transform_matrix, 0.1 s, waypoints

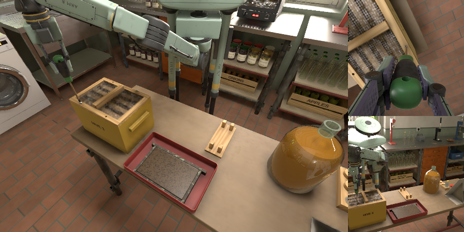R 561 -466 372, 0 0 -100, 59 -81 0, 31. Base. Camera 1078 -5 686, -70 -9 -71, -12 99 -1
matrix: 0.806 0.592 0.003 0.561 0.592 -0.806 0.002 -0.466 0.004 0.000 -1.000 0.372; gripper: 0.031
base: 0.000 0.000 0.000

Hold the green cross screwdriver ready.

matrix: 0.433 0.901 0.002 0.560 0.901 -0.433 0.003 -0.465 0.004 0.000 -1.000 0.373; gripper: 0.015
base: 0.000 0.000 0.001
